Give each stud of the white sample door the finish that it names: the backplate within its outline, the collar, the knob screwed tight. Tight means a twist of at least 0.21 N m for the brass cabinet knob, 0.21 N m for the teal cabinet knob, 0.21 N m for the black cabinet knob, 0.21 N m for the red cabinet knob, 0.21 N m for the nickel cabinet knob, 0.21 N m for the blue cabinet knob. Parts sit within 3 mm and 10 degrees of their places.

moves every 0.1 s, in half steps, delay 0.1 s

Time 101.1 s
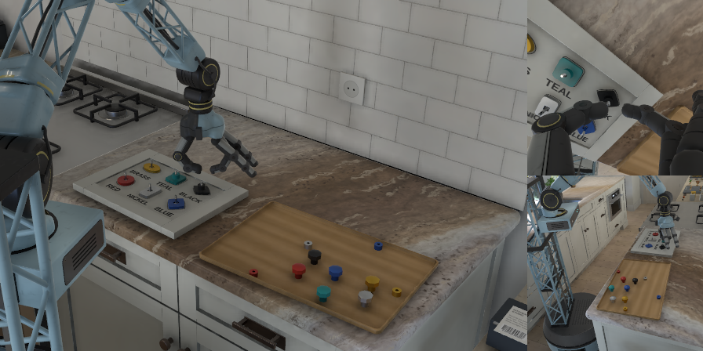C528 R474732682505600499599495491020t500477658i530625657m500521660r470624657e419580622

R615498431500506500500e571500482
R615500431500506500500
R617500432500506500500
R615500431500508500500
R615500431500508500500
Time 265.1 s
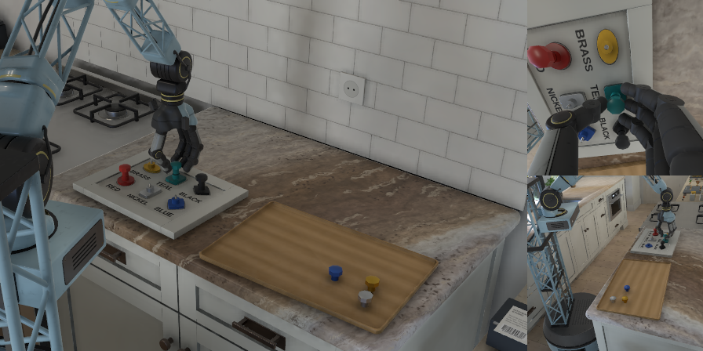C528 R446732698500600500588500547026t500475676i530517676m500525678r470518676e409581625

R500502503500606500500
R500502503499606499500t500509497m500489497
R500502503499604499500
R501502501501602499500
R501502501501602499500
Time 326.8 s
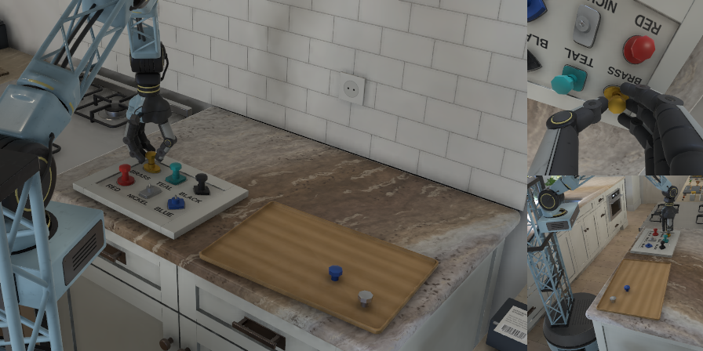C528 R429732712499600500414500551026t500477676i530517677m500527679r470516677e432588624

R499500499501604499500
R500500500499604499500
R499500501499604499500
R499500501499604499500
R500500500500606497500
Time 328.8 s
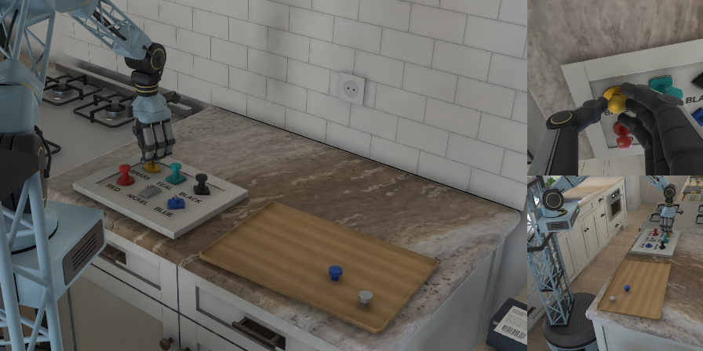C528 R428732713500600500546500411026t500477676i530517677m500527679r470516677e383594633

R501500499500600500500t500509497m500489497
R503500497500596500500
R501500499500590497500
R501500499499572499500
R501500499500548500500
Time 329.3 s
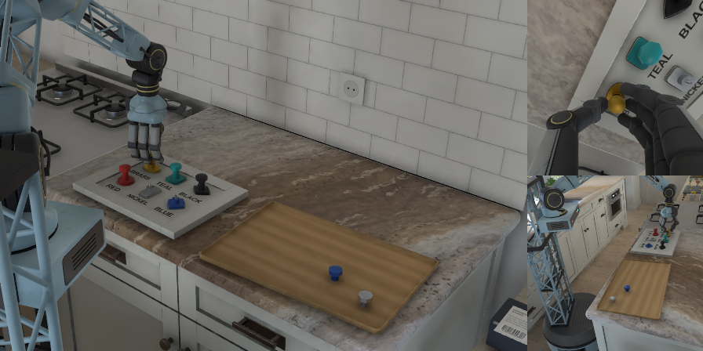C528 R428732713500600500465500406026t500477676i530517677m500527679r470516677e374600634

R501500499500526500500
hold
hold
R500498497500496500500i500499500
R500498497500490500500t500504499m500495499
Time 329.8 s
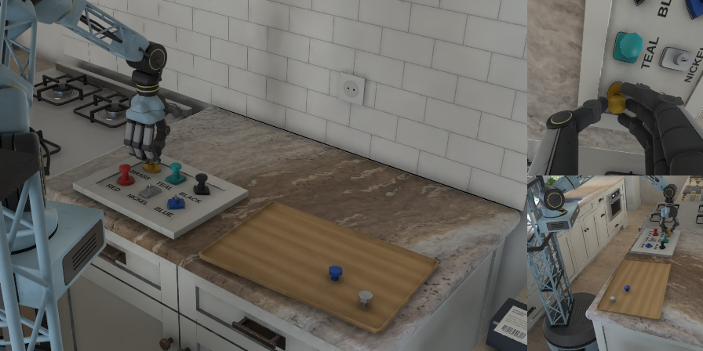C528 R428732713500600499450499413026t500477676i530517677m500527679r470516677e373601634

R500498497500476500500t500499500i500501500m500501500
R497498497501460501500r500501500
R499500499501434501500i500502500m500501500
R499500499500414500500t500500499i500502500m500501500r500502500
R499500499500402500500t500499499i500503500m500502500r500503500
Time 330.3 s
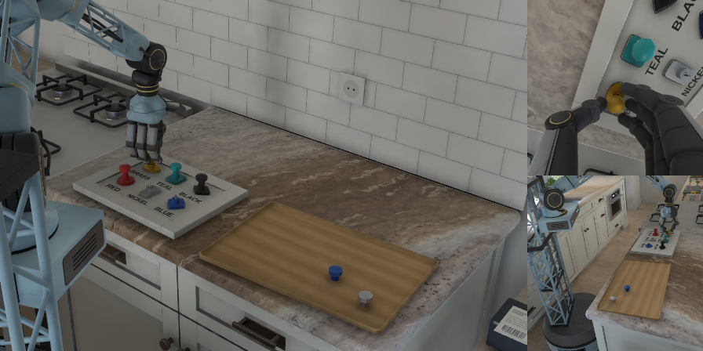C528 R428732713500600500484500401030t500474676i530517677m500528679r470517677e378597633

R499498499500402500500t500495499i500507500m500505499r500508500
R499498499499402501500t500494500i500509501m500504499r500509501
R499500499499402501500t500494500i500508501m500501499r500508501
R500500500499400501500t500497500i500506501m500498500r500505501
R501498499500398500500t500499500m500498500r500503501
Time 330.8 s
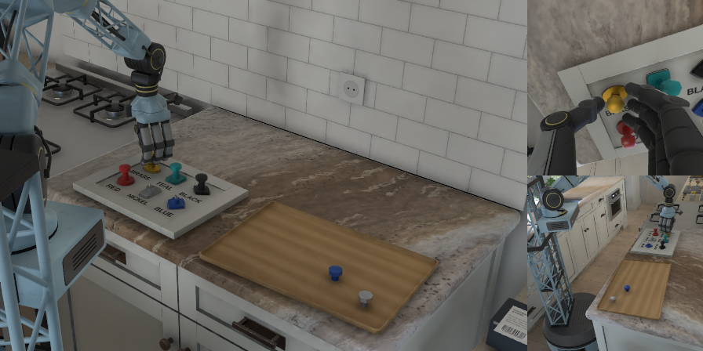C528 R428732713500600500566500425039t500468676i530526678m500531678r470526677e388592632

R501498499501398501500t500501500
R499498499500398503500
R500500497499398501500r500501500
R500502497499396501500
R501500499499396501500
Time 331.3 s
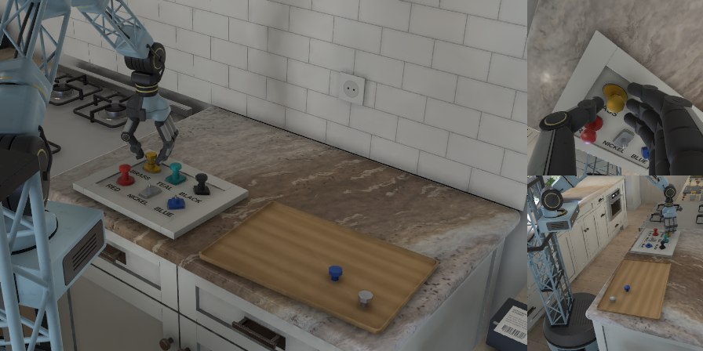C528 R428732712500600500600500506038t500469676i530529678m500530678r470529678e400588630

R503498500500396500500
R501498499501394501500
R499500499500392503500
R501500499499392501500
R503502500499392501500
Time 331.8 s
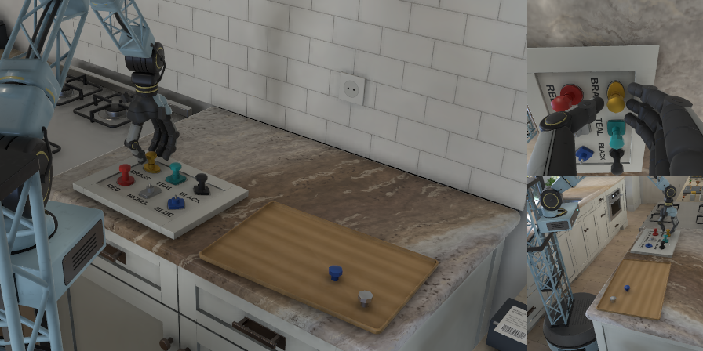C528 R428732712500600500553500585038t500469676i530529678m500530678r470529678e413586628

R501500499499394501500
R501500499499394501500
R503500500500396500500
R501500501501396501500
R501500501500398503500
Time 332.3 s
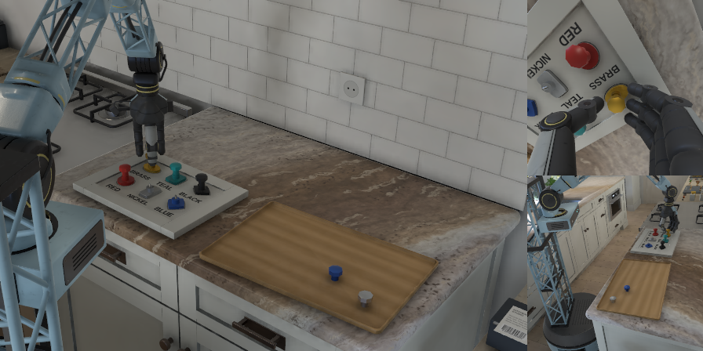C528 R428732712500600500462500593038t500469676i530529678m500530678r470529678e426587625

R500500500499398501500
R501500501500398500500
R499498501500396500500
R500500500500396500500
R501502501499398501500
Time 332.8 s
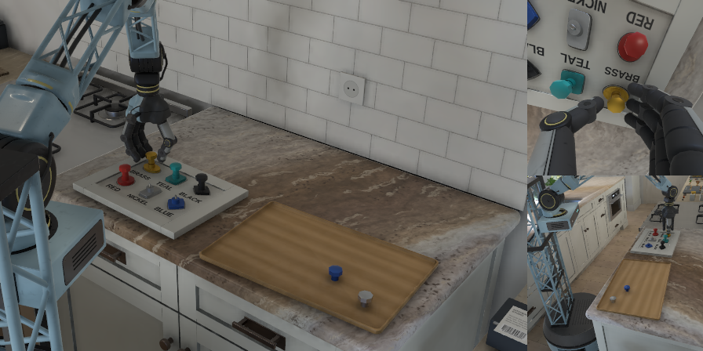C528 R428731712500600500403500526037t500469676i530529678m500530678r470529678e437590623

R500500500499400501500
R499498501501400501500
R499500501501400501500
R500502500500402500500
R500500500500402500500
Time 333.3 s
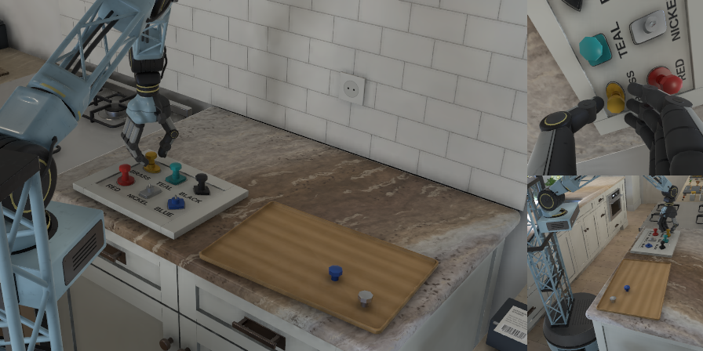C528 R428732713500600500420500441037t500469676i530529678m500530678r470529678e448595621

R497500500500402500500
R500500500499402501500
R499500501499404501500
R500500500500410500500
R499498499501430501500
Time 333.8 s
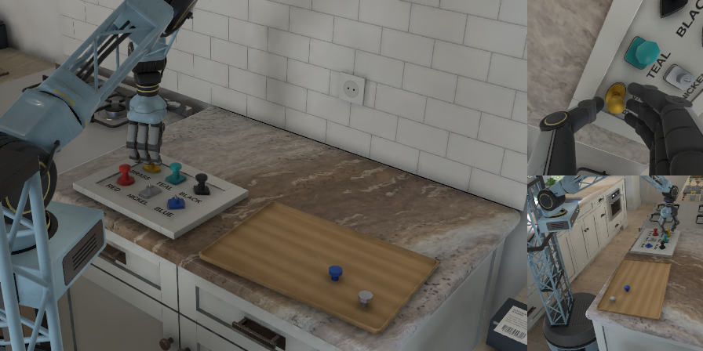C528 R428732713500600500493500400037t500469676i530529678m500530678r470529678e456601619

R499500499501454501500
R500502500500478500500
hold
R500498500500500500500
hold
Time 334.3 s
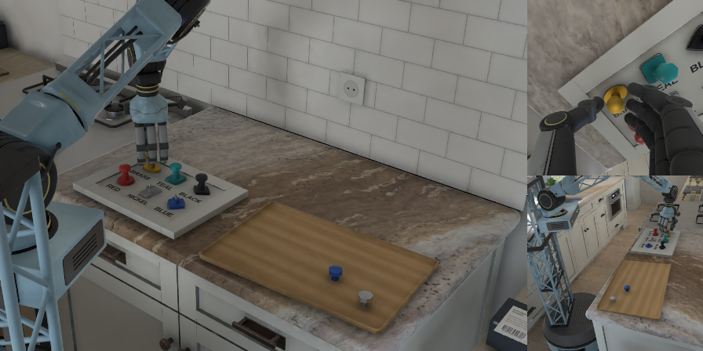C528 R428732713500600500522500402037t500469676i530529678m500530678r470529678e458602619

Rt500501500i500499500m500498500r500499500
Rt500504500i500496500m500495500r500496500
R499502501t500508500i500492500m500491500r500492500
Rt500510500i500490500m500493500r500489500
R500500500500502500500t500505500i500495500m500499499r500495500
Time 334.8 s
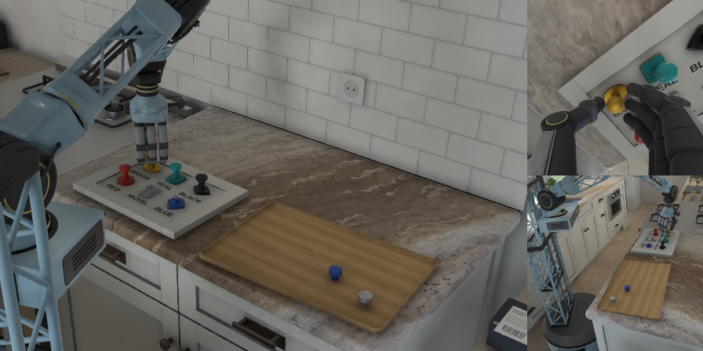C528 R428732713500600500522500402029t500473676i530524678m500526679r470524678e458603619

Rt500499500i500495500m500500499r500495500
R500500500500504500500t500503499i500500499m500495499r500500499
R500500500500510500500t500507497i500498499m500492498r500498499
R500500500500518500500t500512496i500497498m500490498r500497498
R500500500500538500500
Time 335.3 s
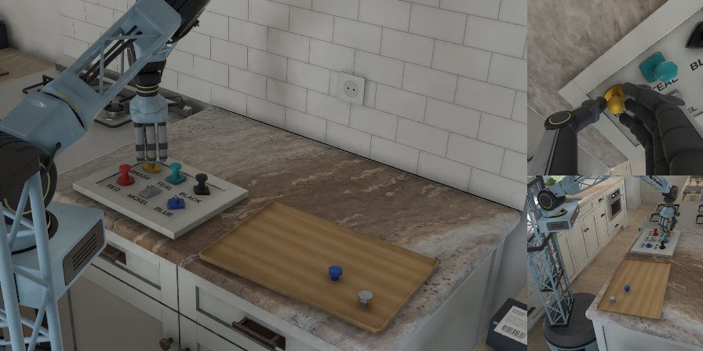C528 R428732713500600500517500401027t500475676i530519677m500526679r470519677e458602619

R500500500500560500500
R501500499500578500500i500499500e480484506
R501500499500590500500m500490497
R501500499500598500500
R501500499500600500500
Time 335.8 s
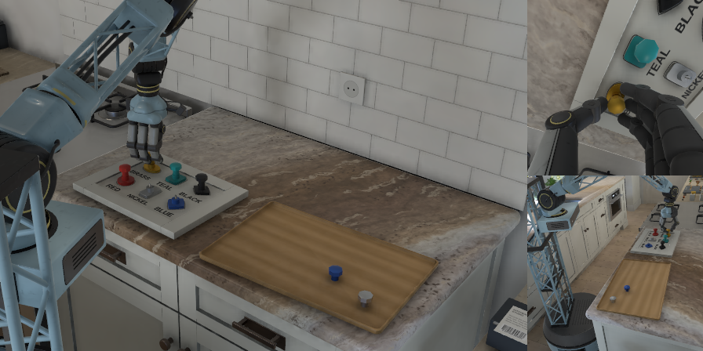C528 R428732713499600500456500410026t500476675i530516676m500526679r470516676e452598621

R501500499500600500500
R501498499500598497500
R500500497500600497500
R500500497500600500500
R500498497500600500500
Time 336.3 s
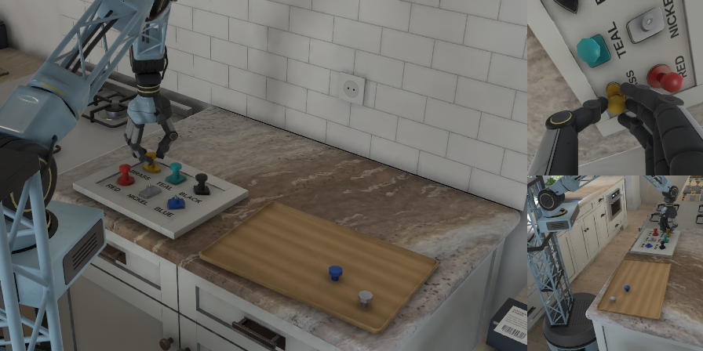C528 R429732713500600500403500478026t500477675i530516676m500527679r470516676e442592623

R500500497499600499500
R499500499500602497500
R499498499501604499500
R499498499500604500500
R500500500499604499500
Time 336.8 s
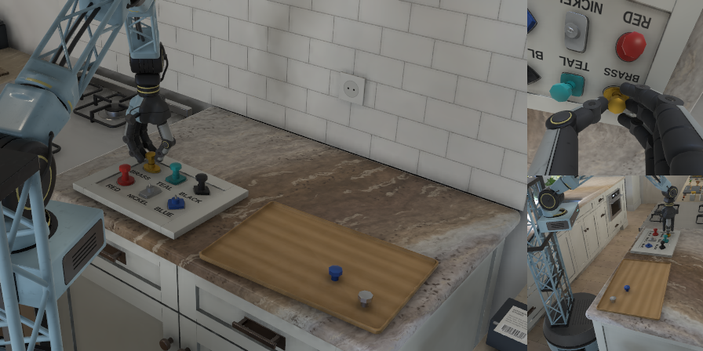C528 R429732712499600500422499563026t500477675i530516676m500527679r470516676e430588625

R500500500499604499500
R499498499500606497500
R500500500501606499500
R500500500499604499500
R500498500499604499500
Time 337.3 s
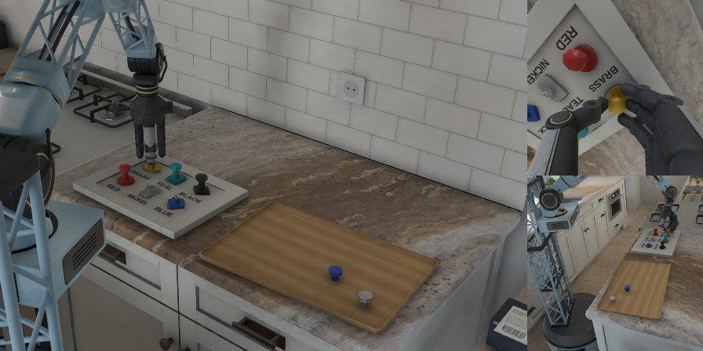C528 R428732712499600500505500600026t500477675i530516676m500527679r470516676e417586627

R500500500499604499500
R500500500501604499500
R501500501501604499500
R501500501499604499500
R501500501499604499500
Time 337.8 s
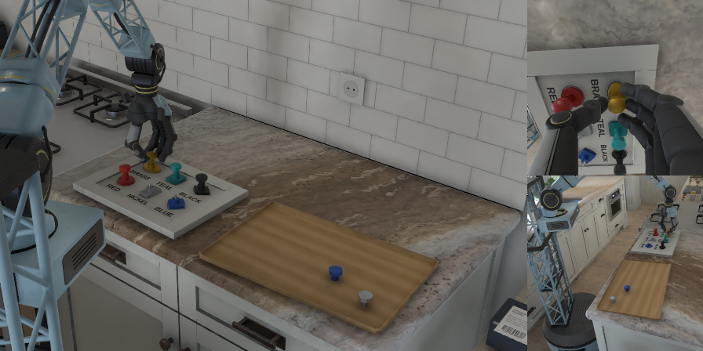C528 R427732712500600501583500556026t500477675i530516676m500527679r470516676e404587629

R503500500499604499500
R503498500501604499500
R503500500501604499500
R503500500500604500500
R503500500500602500500
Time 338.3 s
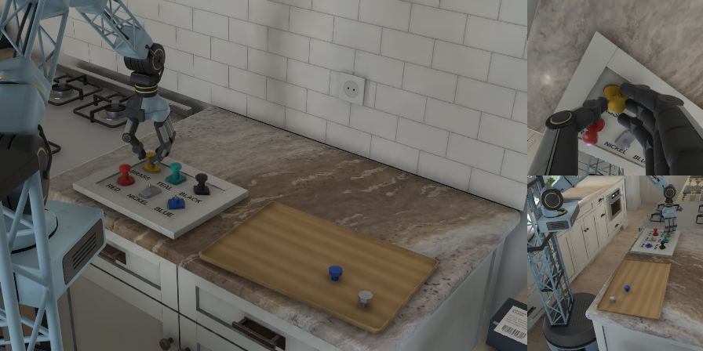C528 R427732713500600501595500468026t500477675i530516676m500527679r470516676e392590631

R503500500499602499500
R501498499499600499500
R501500499500600500500
R503500497501600499500
R503498497501600499500
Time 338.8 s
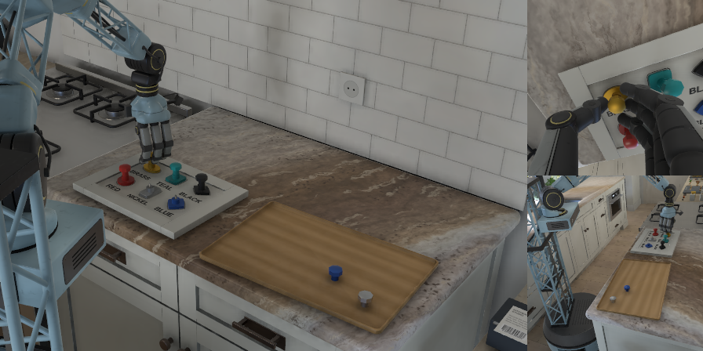C528 R428732713499600500533501406026t500476675i530516676m500526679r470516676e381595633

R503500497499596499500
R501500499499592499500
R501500499500576500500
R500498497500554500500
R501498499500530500500
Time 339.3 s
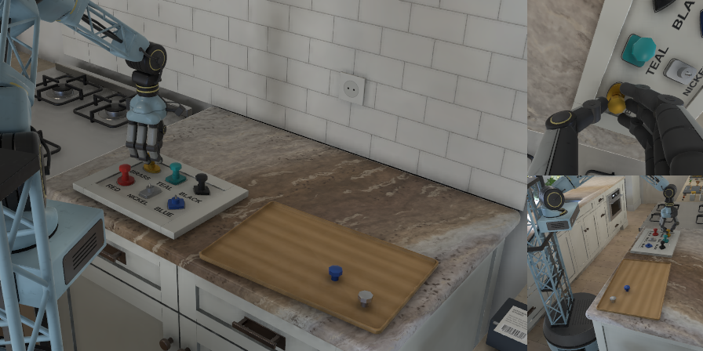C528 R428732713500600500458500409026t500477675i530516676m500527679r470516676e374600634

hold
hold
hold
R500498497500496500500t500504499m500494499
R500498497500490500500t500499500m500499500
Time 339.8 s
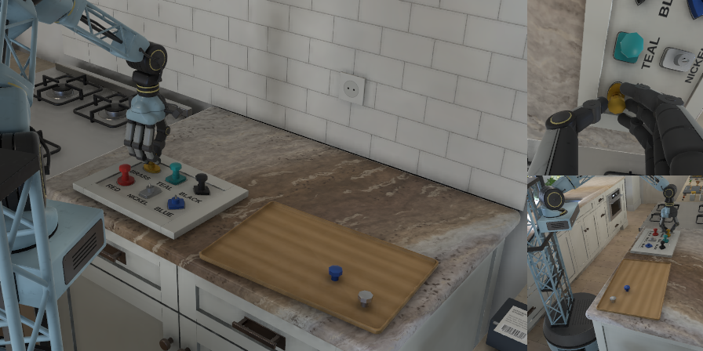C528 R428732713500600500451500413026t500477675i530516676m500527679r470516676e373601634

R499498499500476500500i500501500m500501500r500501500
R499498499500460500500
R499500499500436500500t500500499i500502500m500501500r500502500
R500500497500416500500t500499500i500502500m500502500r500502500
R497500497499404501500t500496499i500506500m500505499r500506500
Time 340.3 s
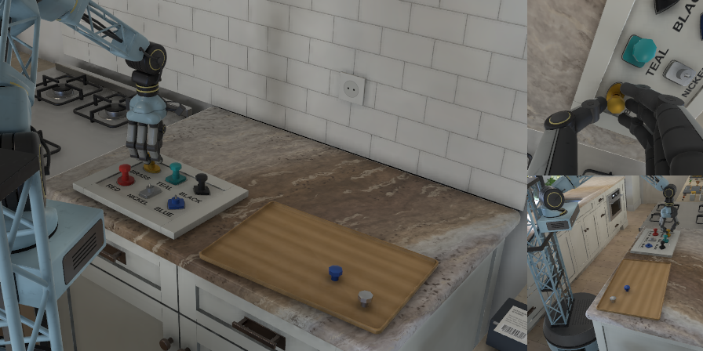C528 R428732713500600500485500401030t500474676i530517676m500528679r470517676e378597633

R499498499499402501500t500494500i500509501m500504499r500509501
R499498499499402501500t500494500i500509502m500501500r500509502
R500500500501402501500t500497500i500507501m500498500
R500500500501400501500i500504501r500504501
R501498499500398500500t500501500
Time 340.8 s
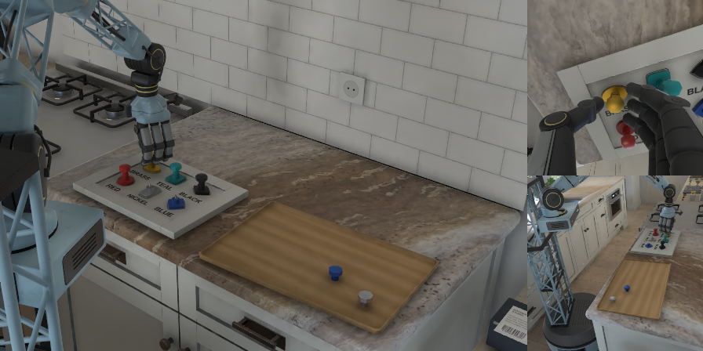C528 R428732713500600500566500425039t500468676i530527678m500530678r470527678e388591632

R500500497499398501500
R499500499499398501500
R501500499499398501500
R501500499499396501500
R501498499500396503500
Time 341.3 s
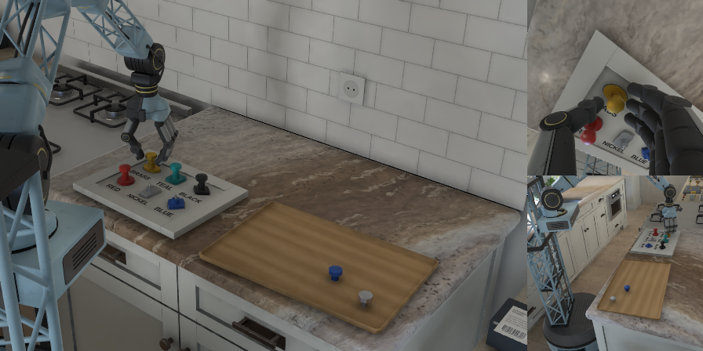C528 R428732712500600500600500506037t500469676i530528678m500529678r470529678e400588630

R501498499500396503500
R501498499501394501500
R501500499500394500500
R501500499499392501500
R501502499499392501500
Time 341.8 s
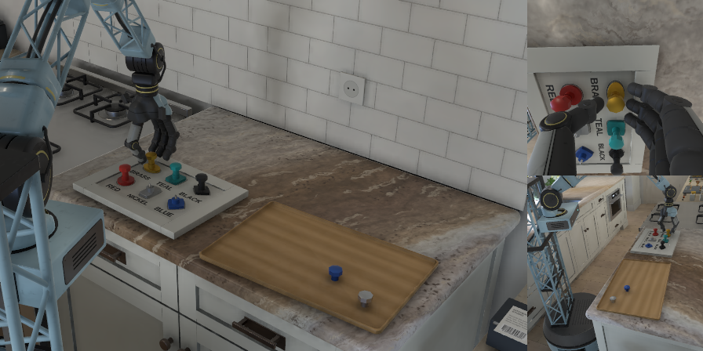C528 R428732712500600500553500585037t500469676i530528678m500529678r470529678e413586628

R501502499499392501500
R500500500499392501500
R501498501500392503500
R503500500501394501500
R503500500501396501500
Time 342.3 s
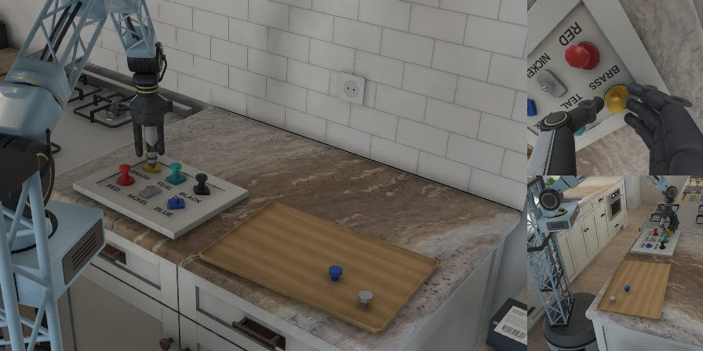C528 R428732712500600500461500592037t500469676i530528678m500529678r470529678e426587625

R499500501500398500500
R500500503499398501500
R501500501499398501500
R501500499500398500500
R499500501501396501500
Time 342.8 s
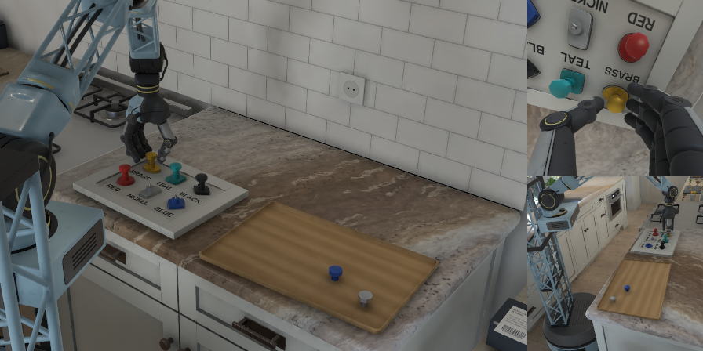C528 R429732712500600500403500525037t500469676i530528678m500529678r470529678e438590623

R499500501501398501500
R501500501500400500500
R499500501500402500500
R494500503500402500500
R494500503499402501500
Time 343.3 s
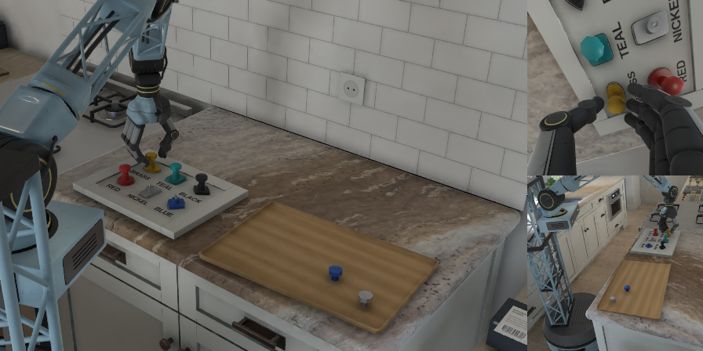C528 R428732713500600500420500439037t500469676i530528678m500529678r470529678e448595621

R493500501499402501500
R492500500500402500500
R490500496501406501500
R491500494501412501500
R496500496500432500500
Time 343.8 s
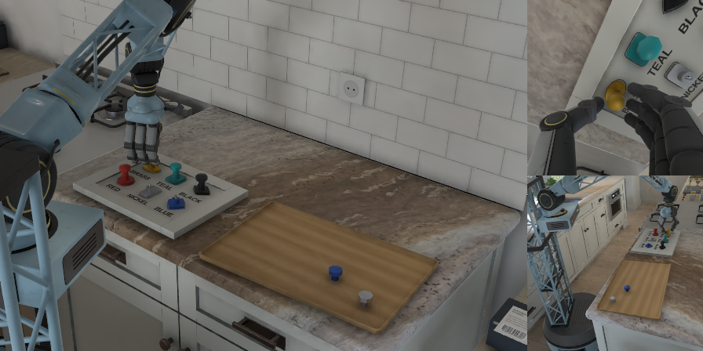C528 R426732713500600500494500400037t500469676i530528678m500529678r470529678e456601620

R497500497500456500500
R497500497500480500500
hold
R501500499500500500500
hold
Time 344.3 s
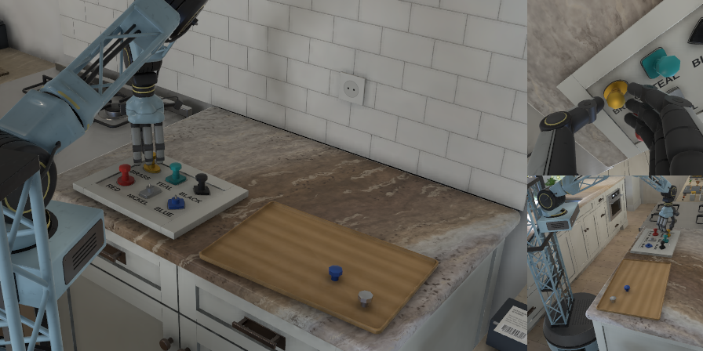C528 R426732712500600500522500402037t500469676i530528678m500529678r470529678e458602619

Rt500506500i500492500m500491500
Rt500521496i500483494m500483494
Rt500525492i500483494m500483494
Rt500525491i500483494m500483494
Rt500527489i500484493m500483494
Rt500527487i500484492
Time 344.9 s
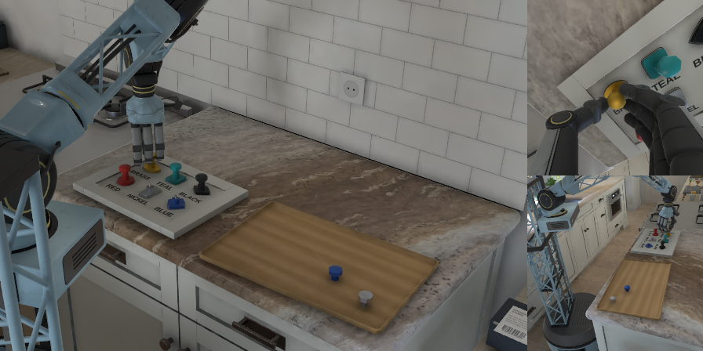C528 R426732713500600500521500402022t500478675i530514674m500524677r470529678e458602619

Rt500528486
R500498497i500486493
Ri500487494
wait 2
R500500500500508500500
R499504504500518500500
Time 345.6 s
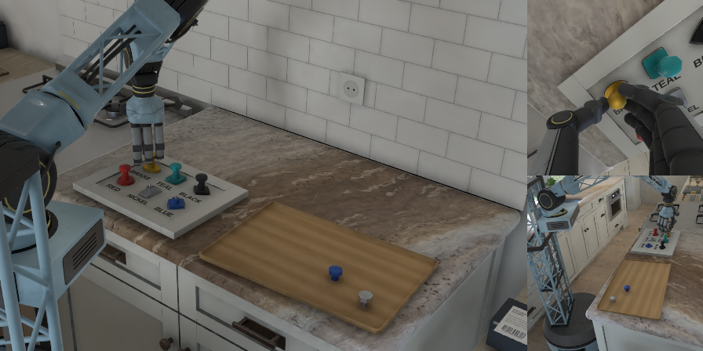C528 R426732713500600500520500402022t500480674i530513673m500525677r470529678e457602620

R500504506500534500500
R501504507500552500500e487496504
R504504507500574500500
R506504506500590500500
R507504507501598499500
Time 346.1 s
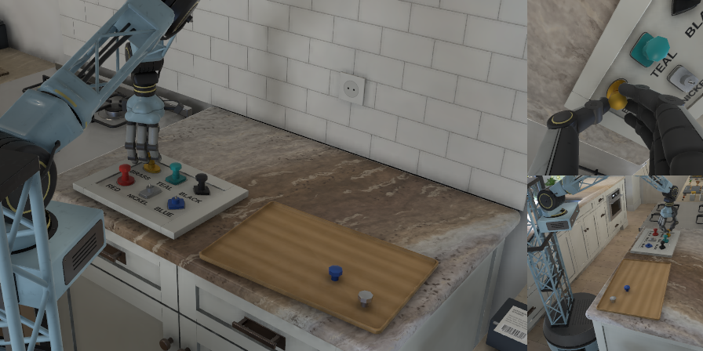C528 R426732714500600499469499405022t500481674i530514673m500526677r470529678e453600621

R509502506501602499500
R510502504501602499500
R510504501501602499500
R511502500501602499500
R510502498501602499500
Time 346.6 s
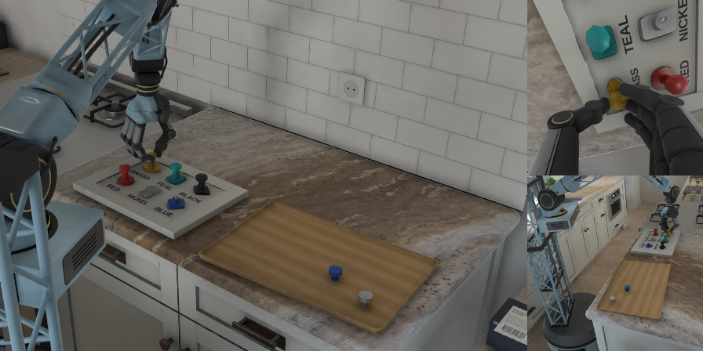C528 R428732715499600500407499464022t500481674i530514673m500526677r470529678e444595623

R511502497501600499500
R510502496500602497500
R510504493499604499500
R508504491499606499500
R507502490500606497500
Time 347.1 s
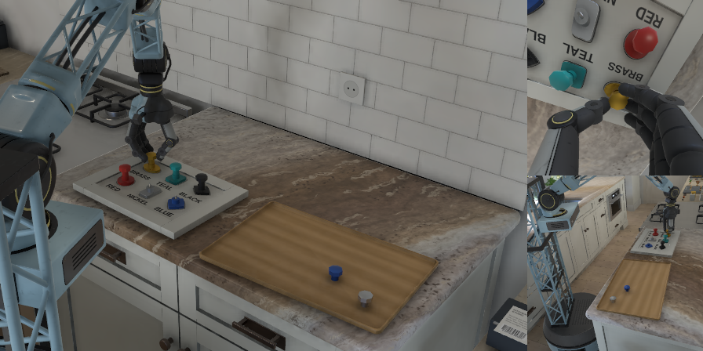C528 R430732714499600500415499552022t500481674i530514673m500526677r470529678e434591625

R504502490500606497500
R503502489500606497500
R501502490499606499500
R500502489497604497500
R497502489497604497500
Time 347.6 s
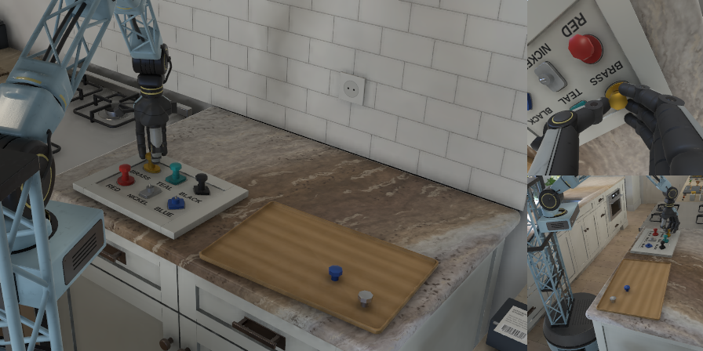C528 R430733712499600501491499600022t500481674i530514673m500526677r470529678e422587626

R496502490499606499500
R494502492499606499500
R493502493499604499500
R493502493499604499500
R491502494497606500500
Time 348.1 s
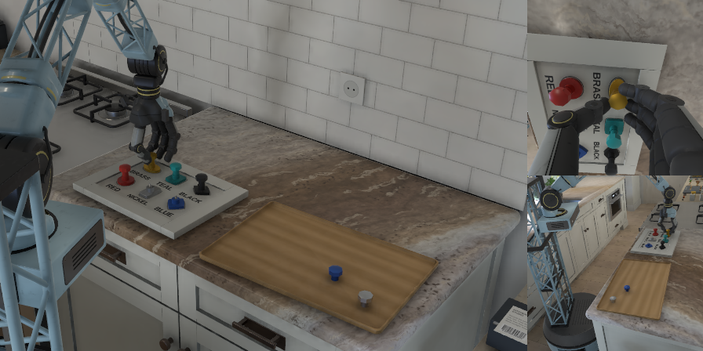C528 R429733710500600501575499566022t500481674i530514673m500526677r470529678e408585628

R491502497497606500500
R492502500497604500500
R492502500499604499500
R493502501499604499500
R493502504500602500500
